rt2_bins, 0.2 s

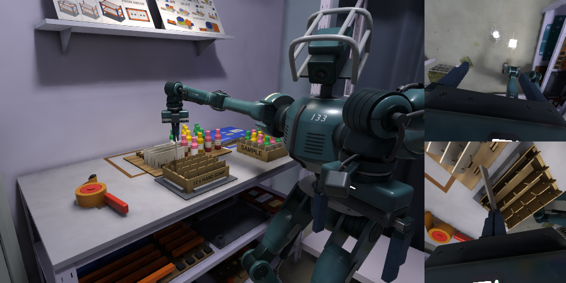R 419 -418 195, 0 0 -100, -96 30 0, 2. L 426 406 239, 0 0 -100, 0 -100 0, 110. Base. Camera 774 610 512, -44 -85 -29, -89 46 0

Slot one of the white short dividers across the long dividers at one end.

0 132 142 129 128 128 156 255 128 128 128 128 128 128 0 128 128 128
